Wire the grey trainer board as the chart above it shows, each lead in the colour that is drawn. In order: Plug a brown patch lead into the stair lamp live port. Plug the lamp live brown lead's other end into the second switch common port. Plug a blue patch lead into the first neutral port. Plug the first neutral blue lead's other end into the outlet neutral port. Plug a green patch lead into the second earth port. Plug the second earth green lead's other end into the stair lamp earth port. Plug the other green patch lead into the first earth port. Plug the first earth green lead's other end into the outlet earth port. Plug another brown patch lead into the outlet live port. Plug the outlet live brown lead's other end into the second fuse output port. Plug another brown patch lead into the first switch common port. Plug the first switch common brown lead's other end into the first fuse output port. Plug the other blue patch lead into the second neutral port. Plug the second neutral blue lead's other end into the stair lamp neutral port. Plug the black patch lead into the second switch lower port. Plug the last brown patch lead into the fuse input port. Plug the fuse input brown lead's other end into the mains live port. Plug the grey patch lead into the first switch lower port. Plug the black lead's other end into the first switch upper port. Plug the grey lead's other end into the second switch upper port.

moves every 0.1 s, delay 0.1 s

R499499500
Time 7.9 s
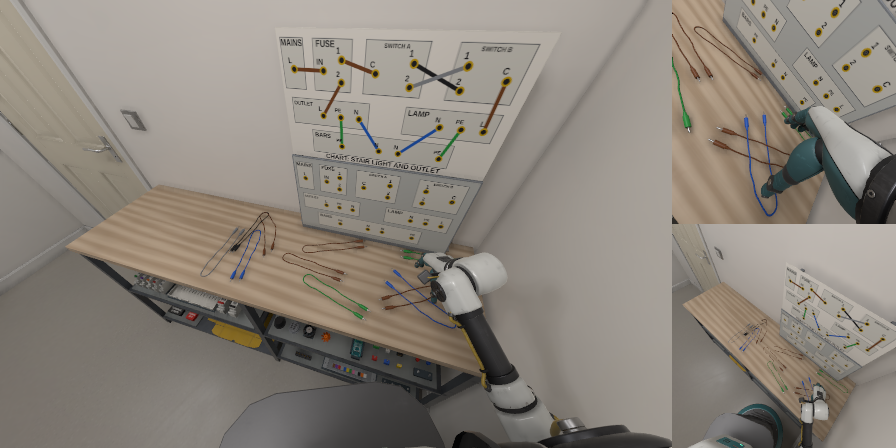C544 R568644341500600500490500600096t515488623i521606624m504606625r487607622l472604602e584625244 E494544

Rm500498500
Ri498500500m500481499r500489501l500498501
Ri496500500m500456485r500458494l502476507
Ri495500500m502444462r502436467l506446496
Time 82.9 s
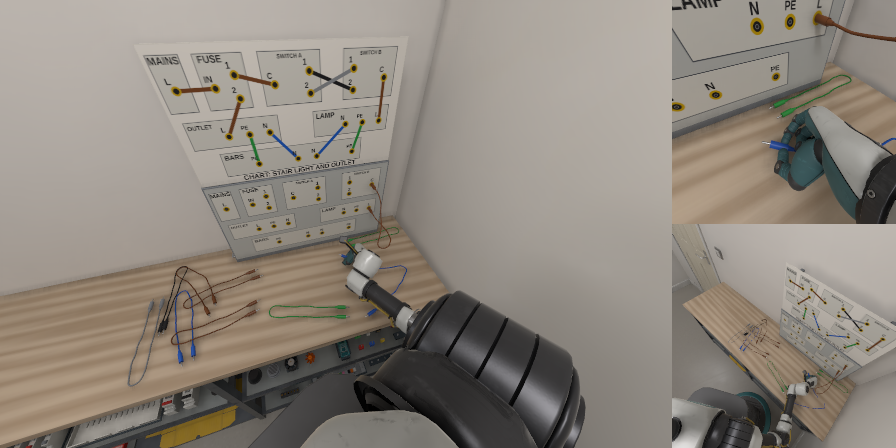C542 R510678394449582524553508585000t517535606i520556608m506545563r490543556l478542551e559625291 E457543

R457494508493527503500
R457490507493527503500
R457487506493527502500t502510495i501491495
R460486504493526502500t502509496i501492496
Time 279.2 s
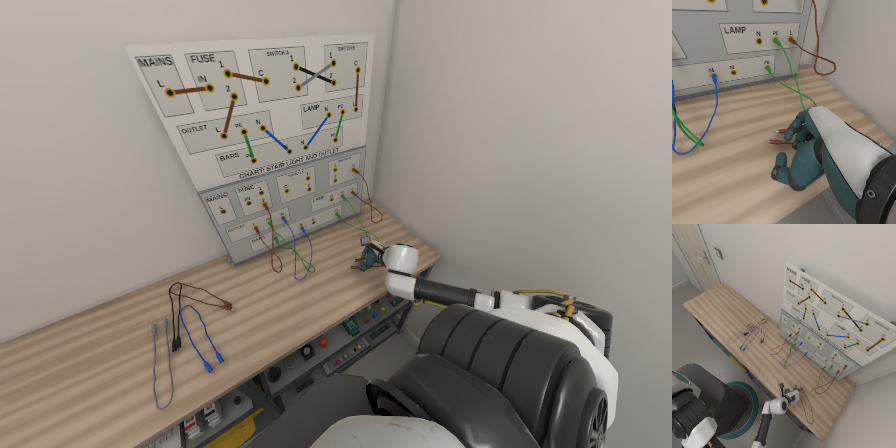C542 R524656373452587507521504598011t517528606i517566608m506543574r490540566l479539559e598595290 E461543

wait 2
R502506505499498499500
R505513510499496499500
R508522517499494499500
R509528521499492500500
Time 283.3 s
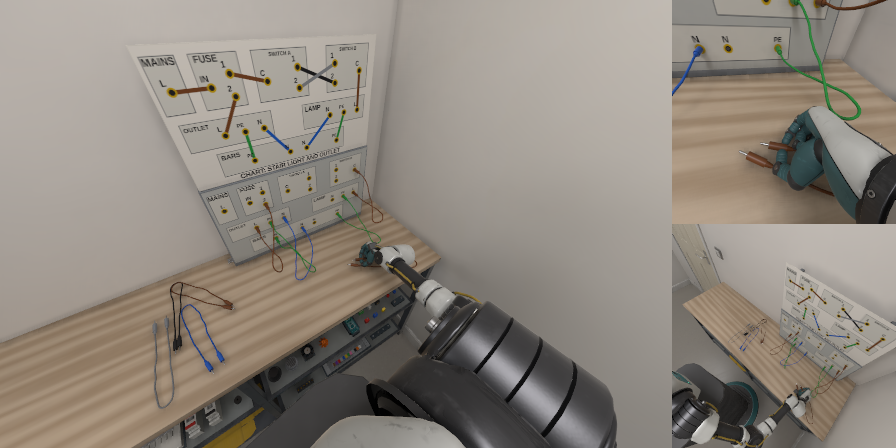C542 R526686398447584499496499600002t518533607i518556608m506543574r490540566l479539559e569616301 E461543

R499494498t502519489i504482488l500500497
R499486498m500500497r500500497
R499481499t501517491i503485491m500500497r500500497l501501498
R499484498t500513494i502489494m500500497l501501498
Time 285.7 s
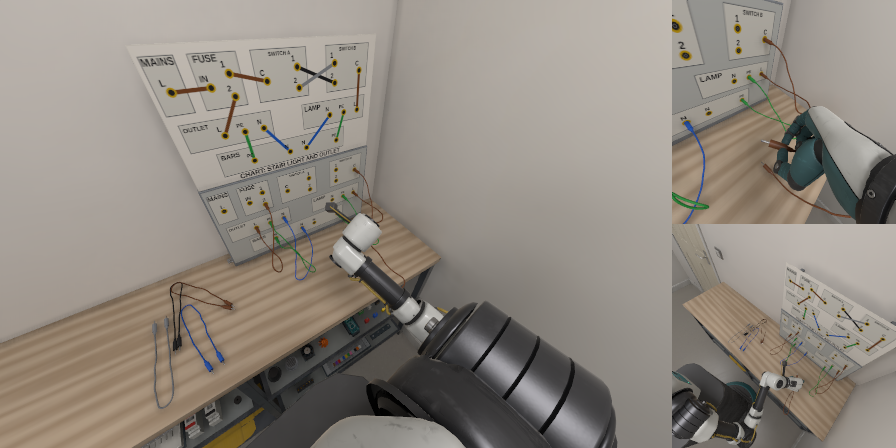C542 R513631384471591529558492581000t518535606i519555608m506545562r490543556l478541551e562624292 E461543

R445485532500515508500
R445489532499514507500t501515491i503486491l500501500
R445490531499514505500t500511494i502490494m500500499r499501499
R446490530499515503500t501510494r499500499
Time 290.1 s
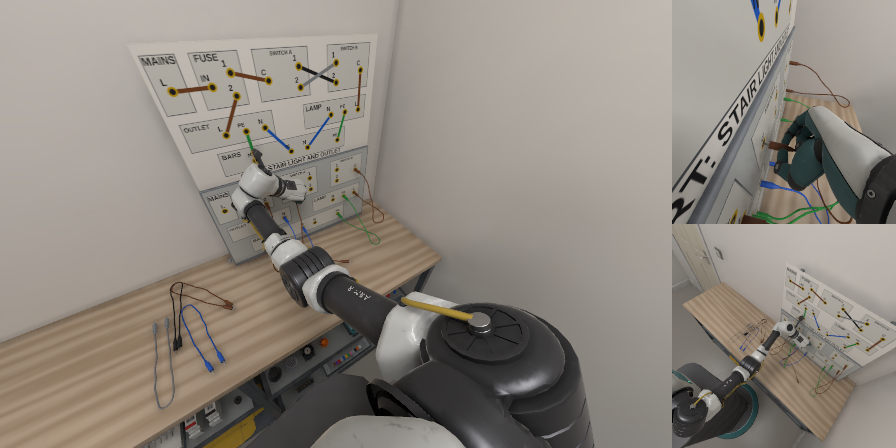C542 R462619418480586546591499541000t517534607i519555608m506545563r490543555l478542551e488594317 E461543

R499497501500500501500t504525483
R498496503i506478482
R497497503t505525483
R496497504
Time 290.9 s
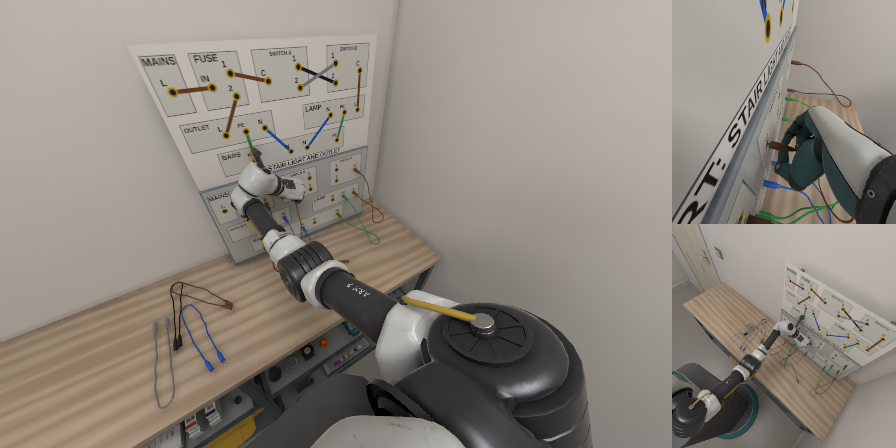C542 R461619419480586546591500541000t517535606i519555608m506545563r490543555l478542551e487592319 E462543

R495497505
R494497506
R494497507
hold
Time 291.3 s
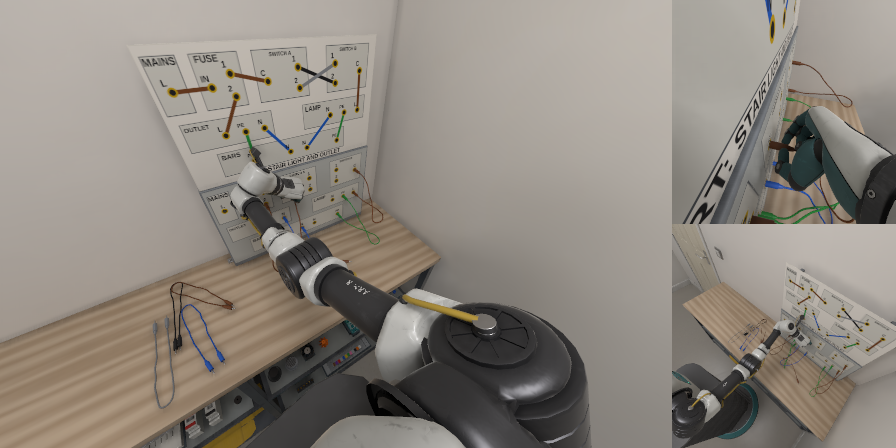C542 R460619421480586546591500541000t516535606i519555608m506545563r490543555l478542551e486590320 E461543

R495497504
hold
hold
hold
R498497502t503513493i503487492
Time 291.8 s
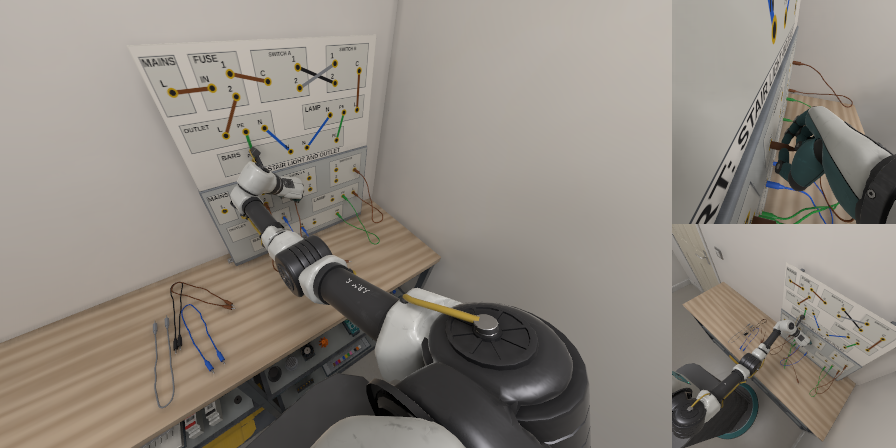C542 R460619421480586546591500540000t516536606i519555608m506545563r490543555l478542551e486589320 E461543

R500497499t501500500i500499500
R501497499t500498500i500502500
R500497498t500496500i499504500
R502493494t500491500i499511499m500499503r500499502l500499501
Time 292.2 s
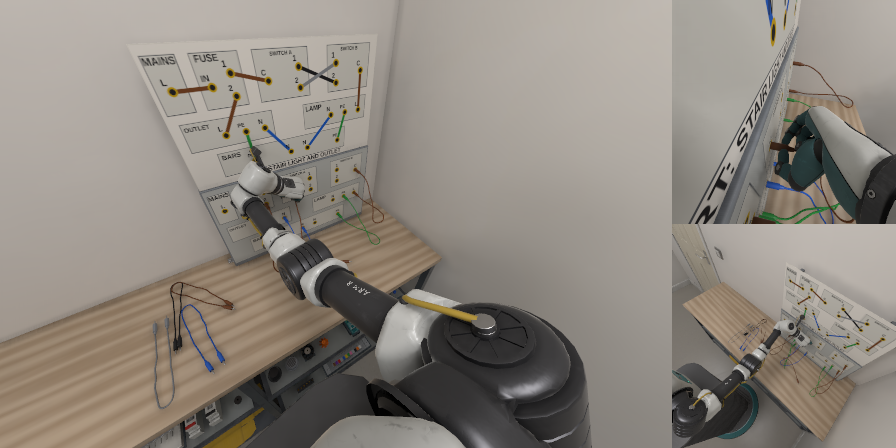C542 R461618420479586546591500541002t516534606i518557609m506545563r490543555l478542551e487591319 E461543

R507488487499499499500t501490501i499511499m500499506r500498506l501497503
R519488477498497496500t501497500i499507499r500499504l501498506
R530494470497495491500i500501500m500500506r500497504l501499504
R541505466495494487500m500500505r500499505l500500502
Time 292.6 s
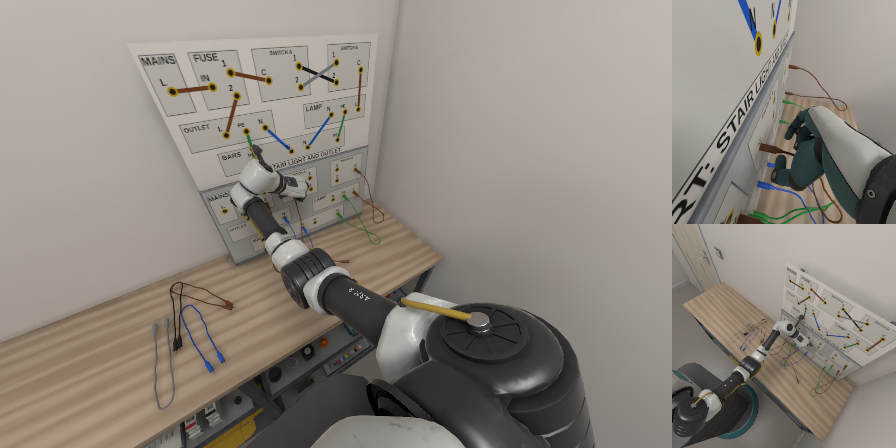C542 R465615415481587544590498543015t517526607i517567608m506544568r490541560l478540555e489595316 E462543

R547513466493493483500m500499505l500500502
R551519466492492482500t500501500
R551521466491491481500r500500502
R551522464491491480500l500500502
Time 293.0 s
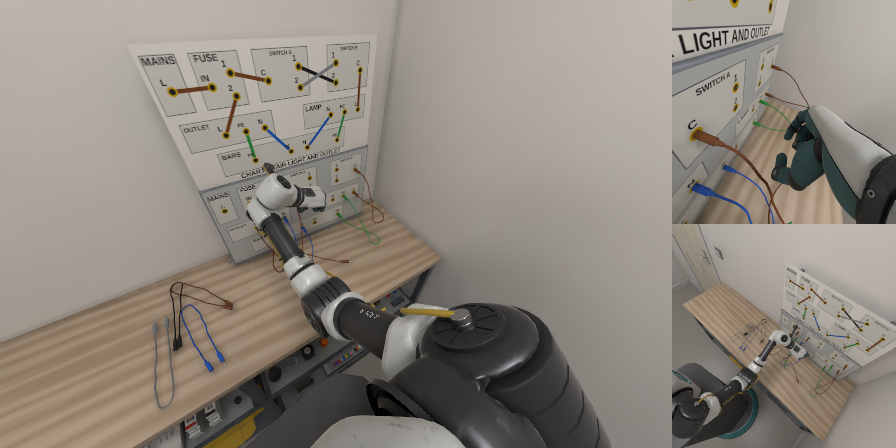C542 R483621402495593536584484552012t517528606i518566608m506543574r490540565l478540557e498610309 E461543

R550521464490490480500
R548522465490489480500r500500501l501500501
R548524466489487479500l501500501
R544528471489485479500
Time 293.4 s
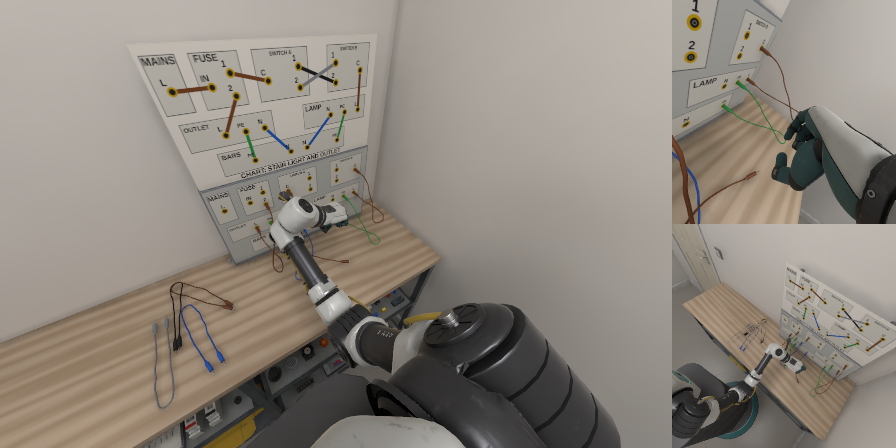C542 R503630389516596524570472566011t517529606i518566608m506543574r490540566l478540559e512623299 E461543

R538530478488483479500l500499501
R525532489488480480500
R513535500487478481500
R500538510487477483500
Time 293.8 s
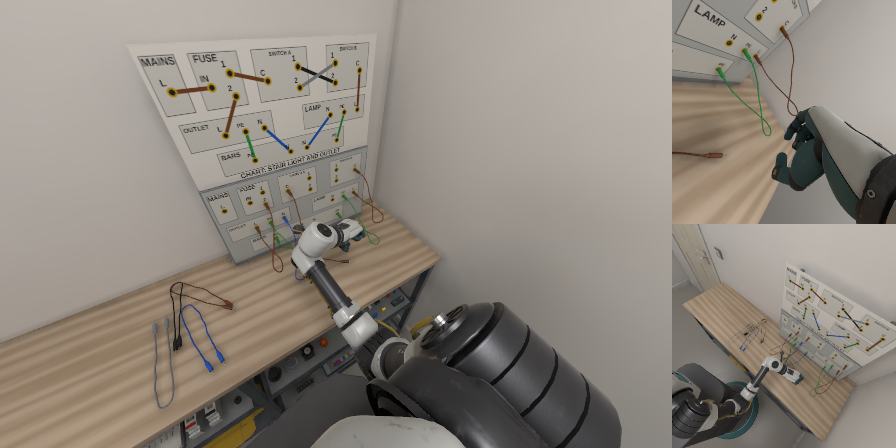C542 R516642382537592516543468584011t517528606i518566608m506543574r490540566l478539560e526630289 E461543

R492540517487477484500
R489540519488477485500
R489538519488476485500
R490536517489476485500
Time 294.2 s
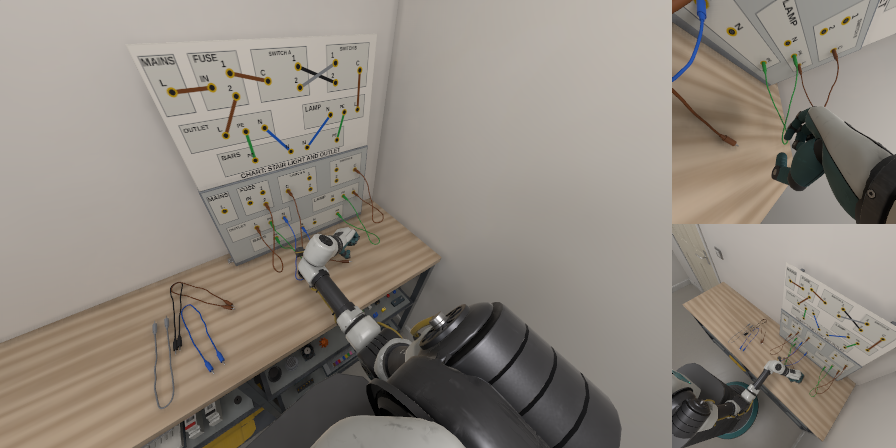C542 R515657388551585514510478597011t517528606i518566608m506543574r490540566l478539560e528630289 E461543

R491534515490476484500
R492532512491479486500
R493531509492481488500
R494530506494486492500
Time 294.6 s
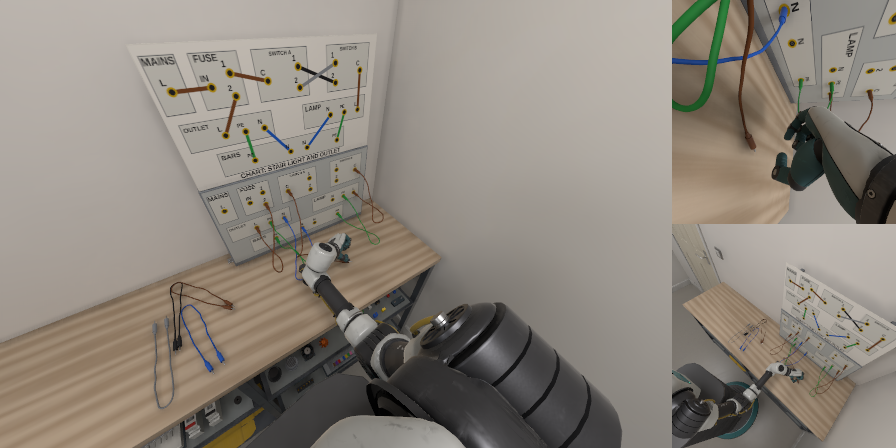C542 R512670394563575520478493597011t517528606i518566608m506543574r490540566l478539560e526629291 E461543

R496527503496491495500
R498517501498496498500
hold
hold
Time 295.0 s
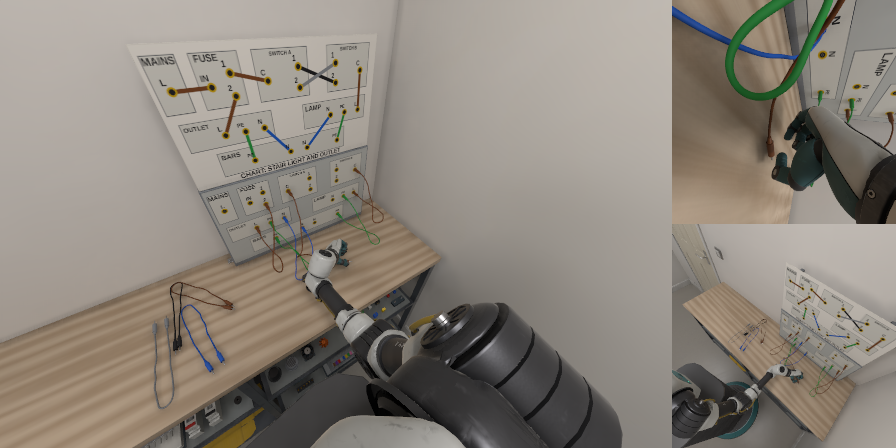C542 R511679396565572523467500594011t517528606i518566608m506543574r490540566l478539560e525628293 E461543

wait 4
R500498500
hold
hold
R499498499
hold
hold
R500505499500497499500
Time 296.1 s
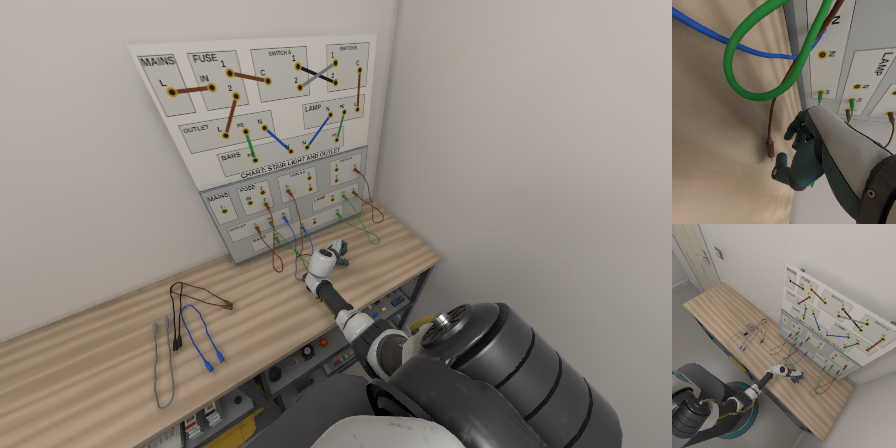C542 R511679396565572523467500594011t517528606i518566608m506543574r490540566l478539560e524628293 E461543

R501512499500495499500
R502514499500495499500
R501510499
R499506499
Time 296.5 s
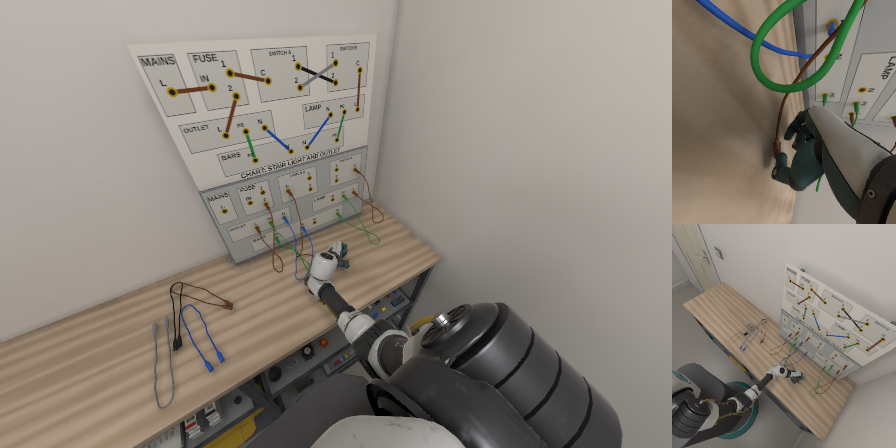C542 R511683396565572526463500593011t517528606i518566608m506543574r490540566l478539560e525628293 E462543

R499504499t500505500i500495500
R499502499
R500502499i501495500
Ri501495500
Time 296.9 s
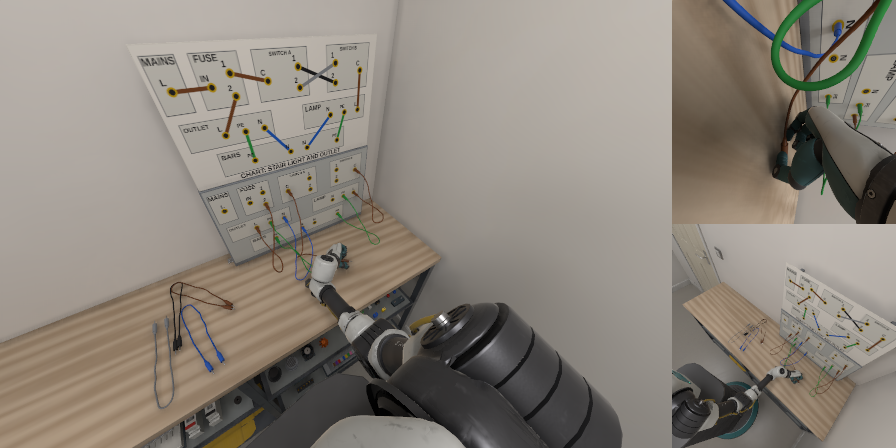C542 R511685397564572527462500593007t517532607i518563608m506543574r490540566l478539560e525628294 E461543

Ri501495500
Rt501501500i501495500
Rt501502500i501495500
Rt500503500i500495500
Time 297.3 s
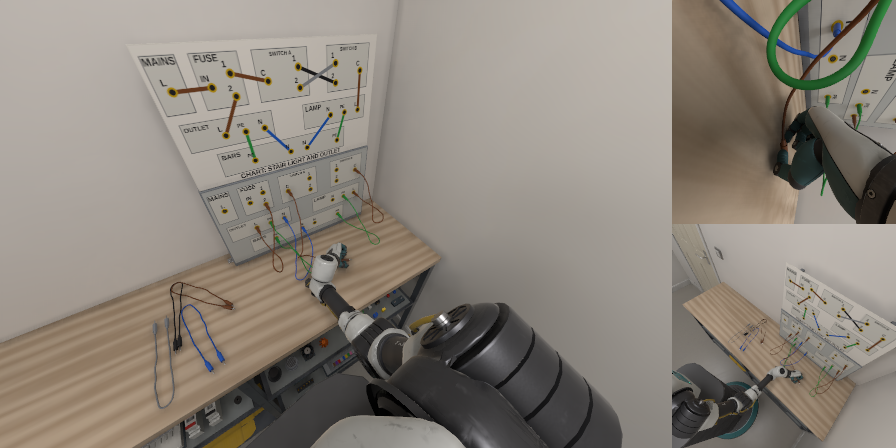C542 R511685397564572527462499592003t517533607i518560608m506543574r490540566l478539560e525628294 E461543

Rt500499500i500497500
R501499497t501505496i501494496m500500499r500500499l501500499
R501495497t502513492i503488492m500500497r500500497l501500497
R501487497t503519489i504484489
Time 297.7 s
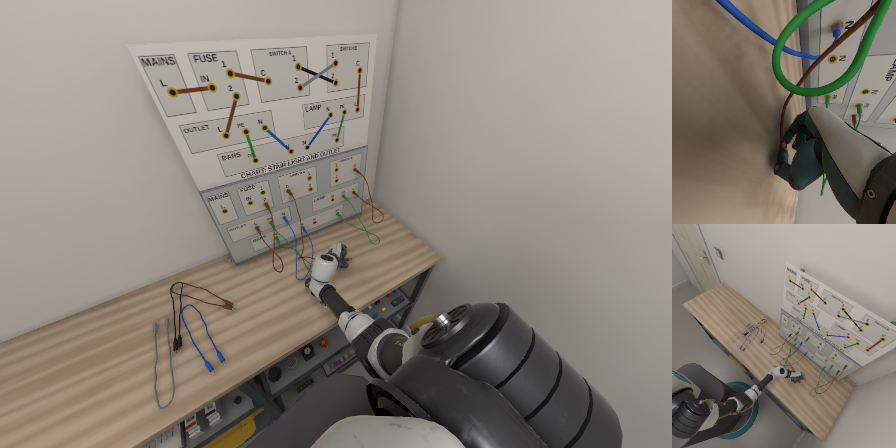C542 R511685397564572527462499593001t517534606i518558608m506543574r490540566l478539560e525628294 E461543

R500481498t502514492i501488493m500500497r500500497
R499484499t501510495i498491496m500500497r500500497l501501497
Rt502508496i500493497m500500497
Rm500500497r500500497
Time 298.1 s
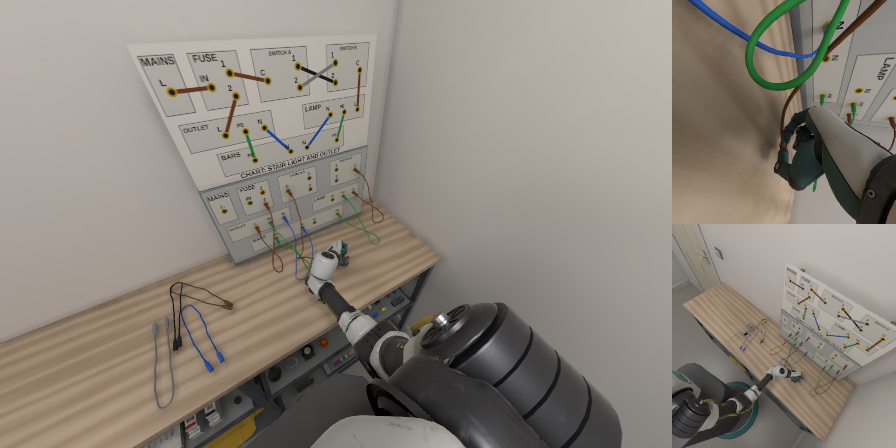C542 R511680396564572527462500593000t517535606i521557607m506543570r490540563l479539556e526629292 E461543

Ri501492496m500500497r500500497l500500498
hold
Rm500500497r500501497l500500498
hold
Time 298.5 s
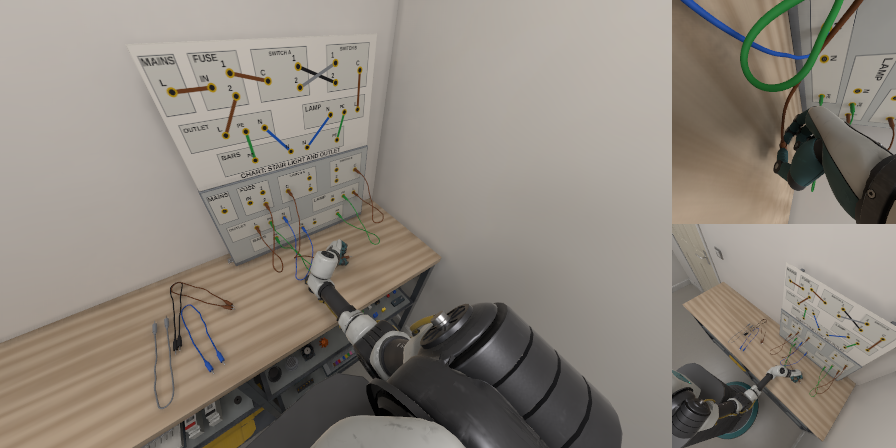C542 R511680396564572526462500593000t518535606i519557608m506543566r490540559l479540553e526629292 E462543

hold
Rm500501499r500501499l500501499
hold
hold
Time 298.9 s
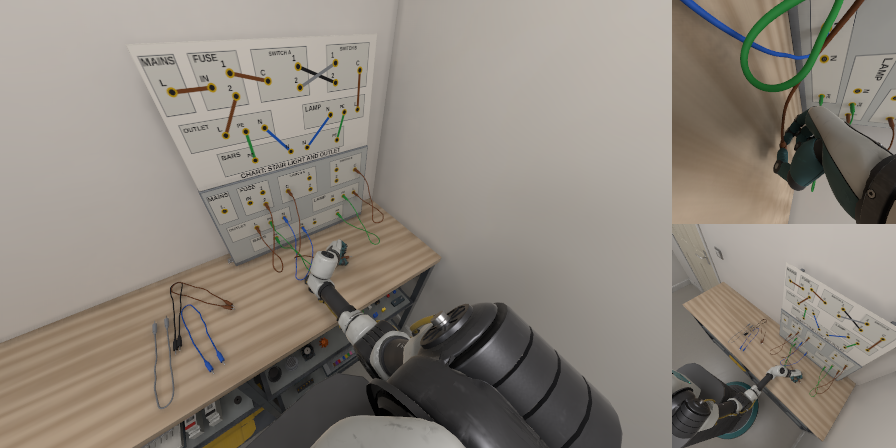C542 R511680396564572526462500593000t518535606i519557608m506543564r490541557l479540552e526629292 E461543

Rt500508495m500501499r499501499l500501499
hold
hold
R501486497499497500500r500502499
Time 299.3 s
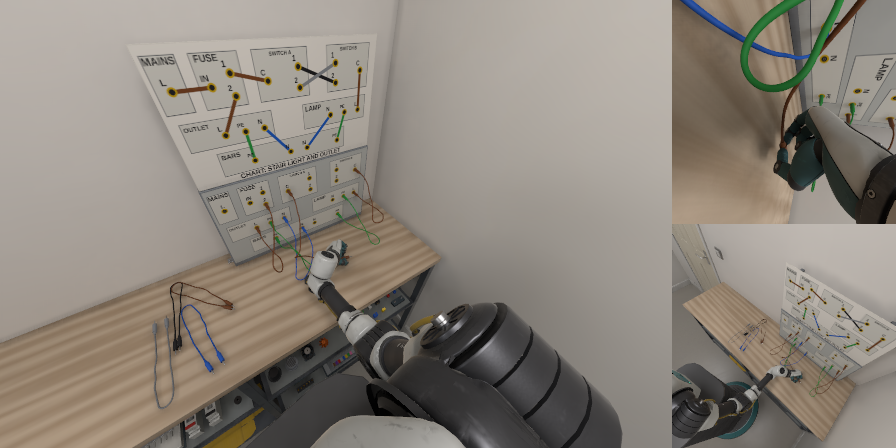C542 R511680396564572526462500593001t518535606i519557608m506545563r490542556l478542551e526629292 E461543

R501473495499494500500
R502456489499489498500
R501446483500485496500
R500439477500481495500
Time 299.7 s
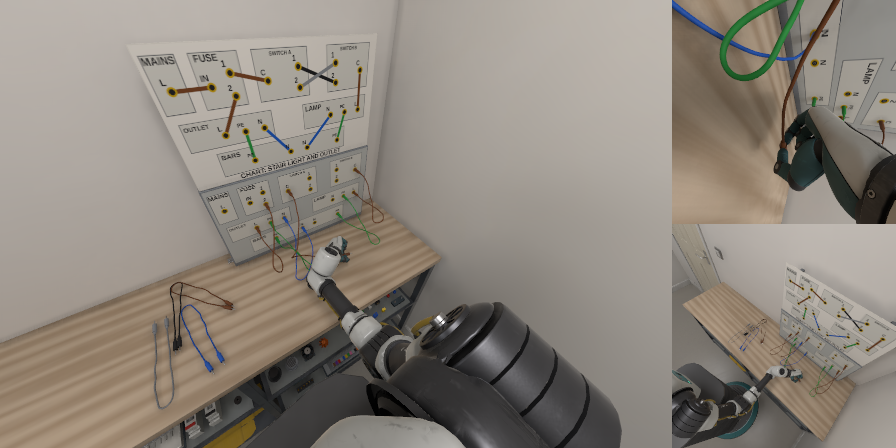C542 R512672395563572530456501590001t518535606i519557608m506545563r490543556l478542551e530630289 E462543

R497438475500479495500t501511494i502491495
R491438477500476496500t501513493i502489494
R484439482499473497500t502514492i503488493
R475444491499471499500t502516490i503486491
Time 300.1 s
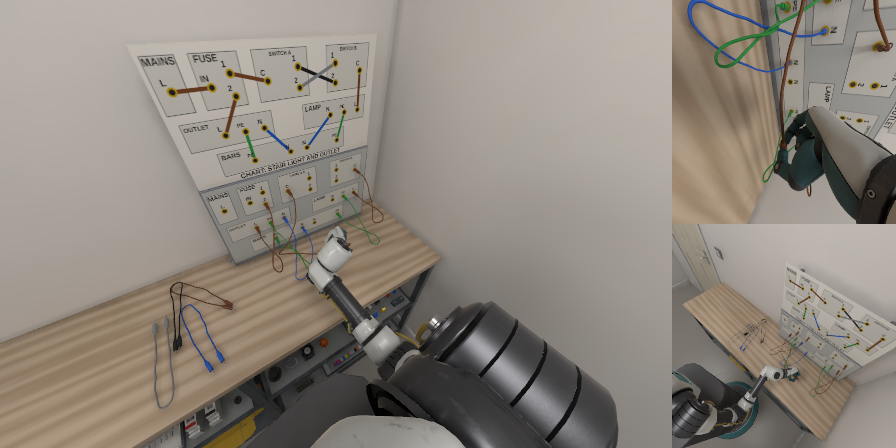C542 R510649387557568546434504575001t518535606i519557608m506545563r490543556l478542551e539632282 E461543

R467449498498470500500t502518489i503484490
R461452502499469501500i504484489
R458453504499469501500t503520488i504483489
R457453504500469502500
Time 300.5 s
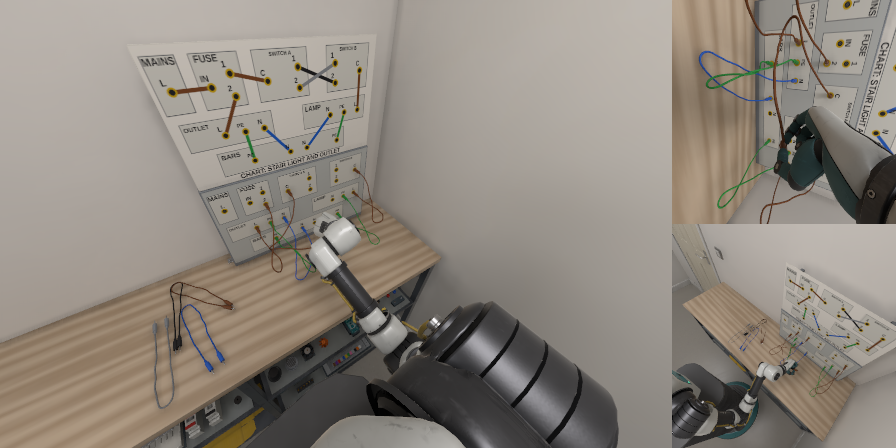C542 R499630386536568564410506544001t517535606i519557608m506545563r490543556l478542551e541630288 E461543

R456454505500469502500
R455461507501469501500
R453471511501470500500
R448484516501470500500
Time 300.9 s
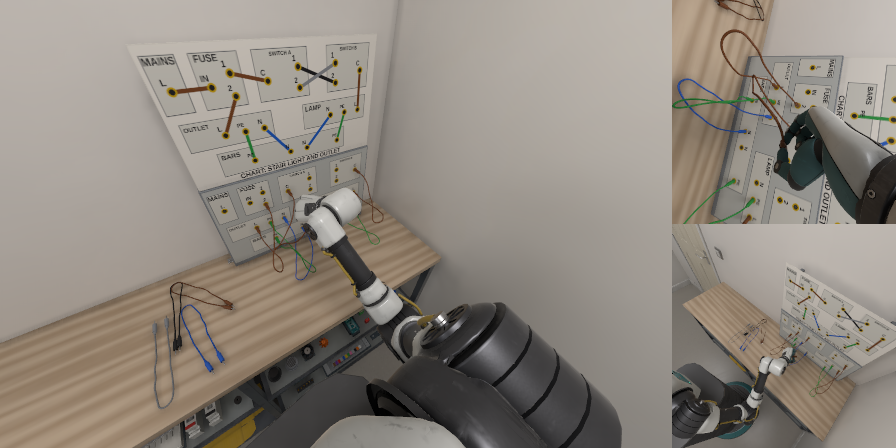C542 R482614388507568573400505505001t518535607i518557608m506545563r490543556l478542551e538624302 E462543

R445493520501470501500
R442499522502471503500
R444501521502474504500
R451500520502479505500
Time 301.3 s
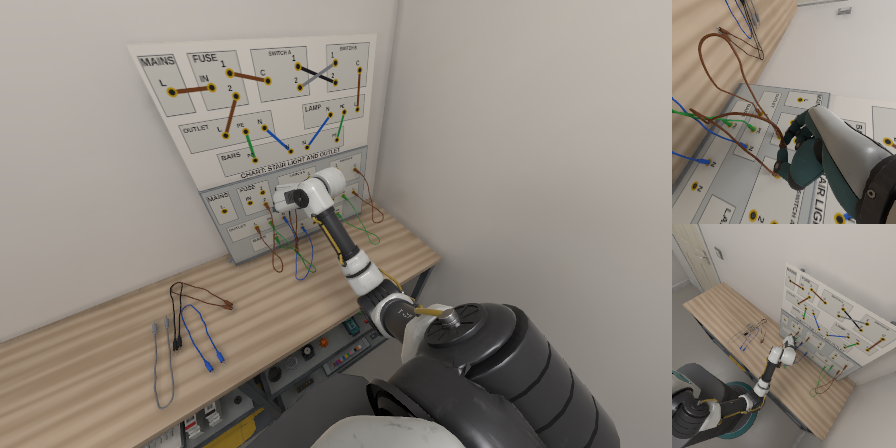C542 R461610395478567571406505467001t518535607i518557608m506545563r490543556l478542551e527617313 E461543

R460499519501484504500
R473498518501490503500
R482499516500495502500
R492499509500498501500
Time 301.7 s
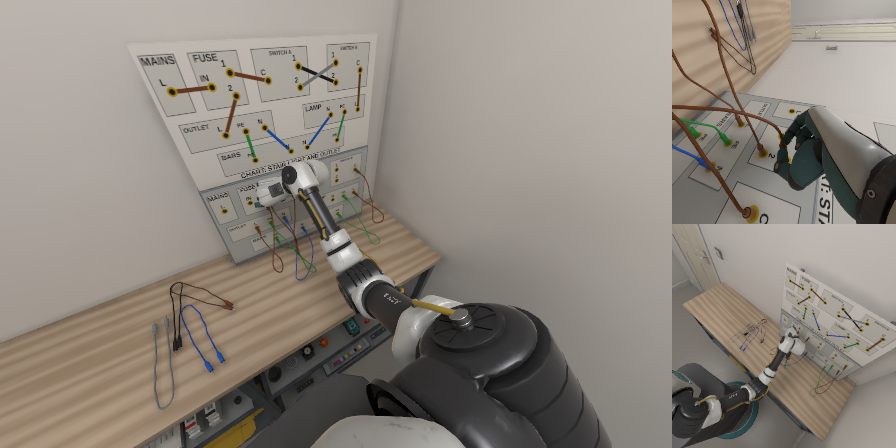C542 R444611402459564565416501446001t518535607i518557608m506545563r490543556l478542551e515608320 E461543

Rt501516490i503486491
Rt500511494i502490495m500501499r500500499l500501499
Rt500509495i501491496
R500498499
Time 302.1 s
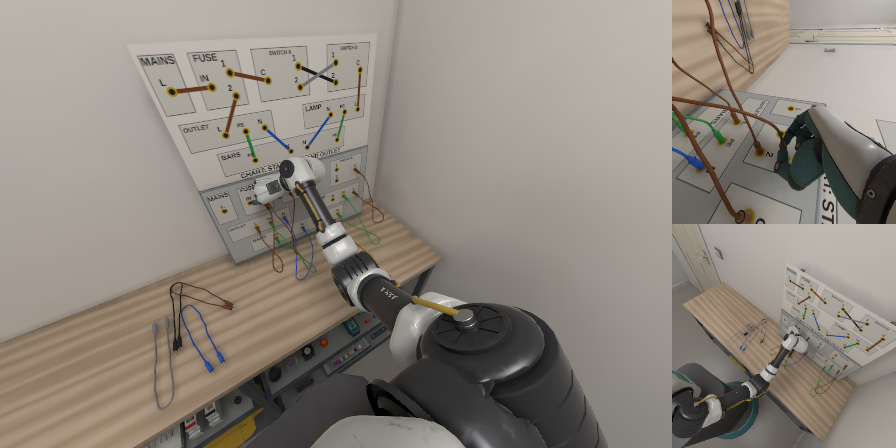C542 R442611405458564564417500445001t517535607i519557608m506545562r490543555l478542551e514605322 E462543

Ri502491495m500499500l500499501
hold
R500498499498500499500
R500498499496499497500
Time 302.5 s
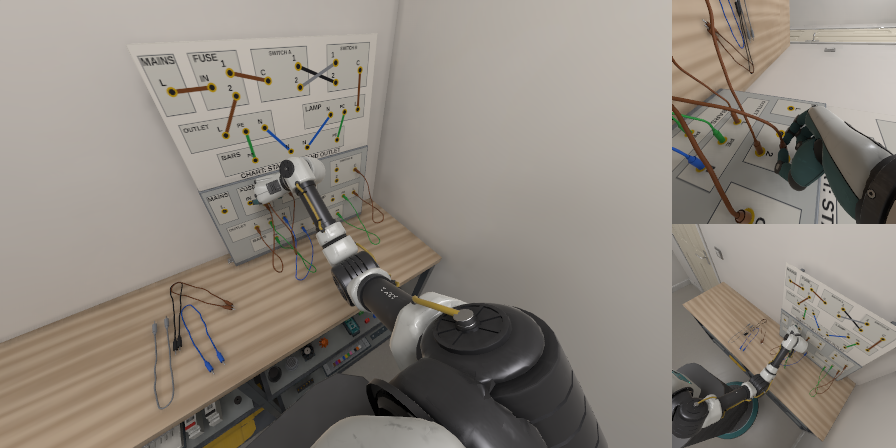C542 R442611405458564564417500445001t517535607i519557608m506545562r490543555l478542550e513605322 E461543

R500497499496499497500
R499498500
R498498501
R498499502
